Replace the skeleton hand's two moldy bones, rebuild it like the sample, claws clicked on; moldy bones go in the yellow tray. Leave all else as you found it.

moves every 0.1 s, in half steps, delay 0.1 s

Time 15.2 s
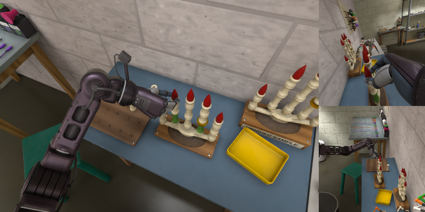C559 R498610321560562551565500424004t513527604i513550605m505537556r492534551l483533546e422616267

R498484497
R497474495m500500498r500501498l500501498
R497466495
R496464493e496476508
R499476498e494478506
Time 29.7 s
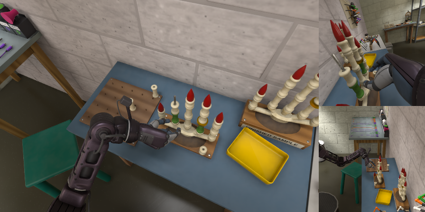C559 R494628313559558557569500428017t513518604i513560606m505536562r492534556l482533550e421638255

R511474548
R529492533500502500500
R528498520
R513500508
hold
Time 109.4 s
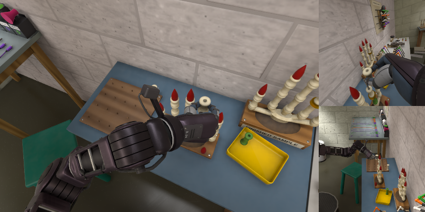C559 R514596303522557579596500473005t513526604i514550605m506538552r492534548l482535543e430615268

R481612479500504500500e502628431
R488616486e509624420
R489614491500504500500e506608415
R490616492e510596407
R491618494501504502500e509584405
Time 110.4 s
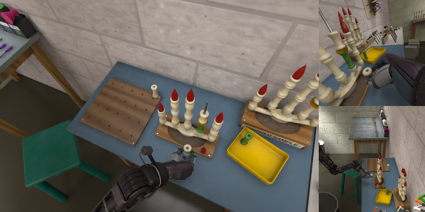C559 R508655296527557577594500467005t513526604i514550605m506538552r491535548l482535543e431662225

R497546499e526514459
R497526499e518508476
R499510498e509502489
Re505500497
hold
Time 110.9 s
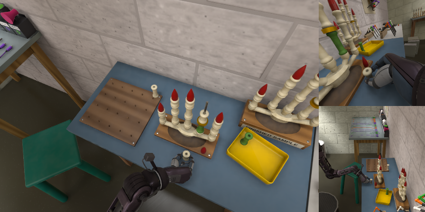C559 R508663296527557578594500467005t513526604i514550605m506538552r491535548l482535543e435664219

hold
Rt502511497r500501499
R498498501
hold
hold
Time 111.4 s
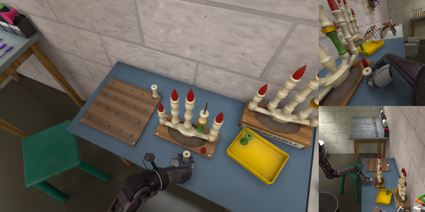C559 R508663296527557577594500467006t513526604i514550605m506538552r491536547l482535543e435664219

hold
Rt501506498i501494498
Rt499500500i500499500
Rt500498500i500502500
Rt500496500i500504500
Rt500493500i500509500m500500502r500500501l500500501
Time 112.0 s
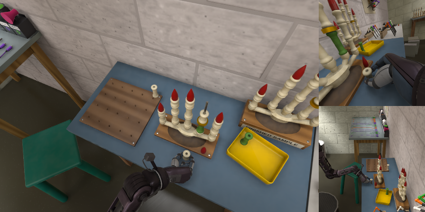C559 R508663296527557578594500467008t513524604i514552606m506538552r491536547l482535543e435664219

Rt500493500i499508500m500498506r500497503l500499503
Rt499497500r500498505
Rm500500505r500499503l501499505
Rm500500505r500500502
Rr500500502l501499503
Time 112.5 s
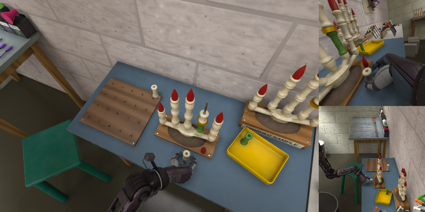C559 R508663296527557578594500467017t513519604i513560606m506537559r491534551l482533547e435664219

Rl500500501
Ri500499500r500500502l500500501
Rr500500502l500500501
hold
Rr500500502
hold
R495494489e508504487
R489484476e506508477
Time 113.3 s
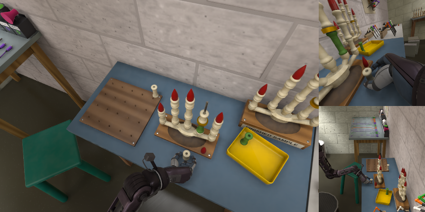C559 R508663296527557577594500467017t512519604i513560606m506537562r492533556l482533550e436664218

R484460462e503508476
R485436460500502500500e500502493
R497412485500508500500e512488533
R513398516500512500500e527470573
R524392544500514500500e533452600
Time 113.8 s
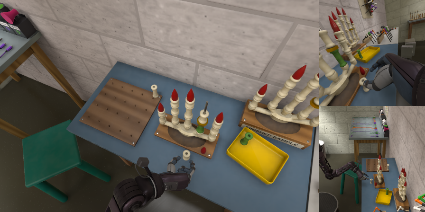C559 R507646291531557576593500462017t512519604i513560606m506537562r492533556l482533550e438662222

R530396552500512500500e514436618
R533400557500512500500e490420629
R531412561500510500500e490416615
R529440562e508430577
R531470557499504498500
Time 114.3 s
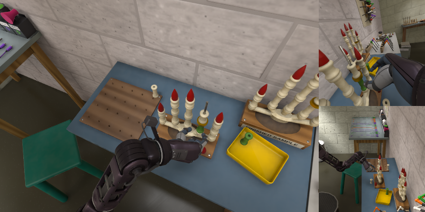C559 R515624305537557573589501454017t512519604i513560606m506537562r492533556l482533550e440644249

R524490544
R516496531
R506498516
hold
hold
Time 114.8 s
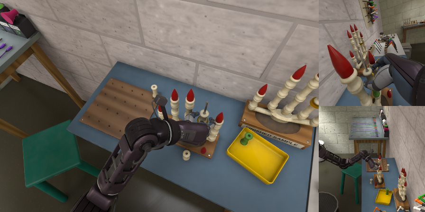C559 R519623312538558572588500453017t512519604i513560606m506537562r492533556l482533550e443639253

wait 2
Rt500505500i500494500
hold
Ri500494500
Rt500504500i500494500
Rt500504500i501494500
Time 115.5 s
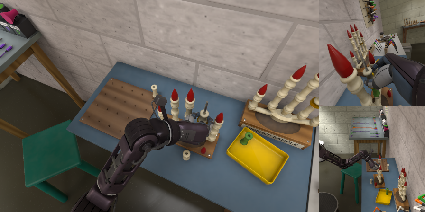C559 R519623312538557572589500453008t513524604i513553606m506537562r492533556l482533550e442640253

Ri501493500
Rt500503499i501495498
Rt501507498i501492497m500500499r500501498l500500499
Rt501512496i502488495m500500497r500500497l501500498
hold
